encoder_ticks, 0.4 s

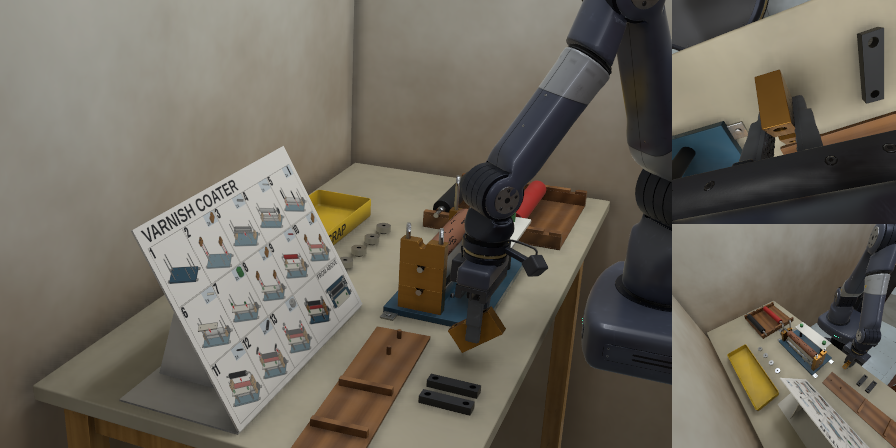R joints -46 32 110 -2 37 49, 311 254 48, 3 0 -100, 3 100 0, 20. Torso joints 475. Base. Camera 14 1480 705, 37 -85 -37, -92 -40 2
1524,2408,3300,2025,2467,2611,20,475,0,0,2048

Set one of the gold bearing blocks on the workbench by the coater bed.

1418,2410,3392,1484,2332,3201,0,476,0,0,2048
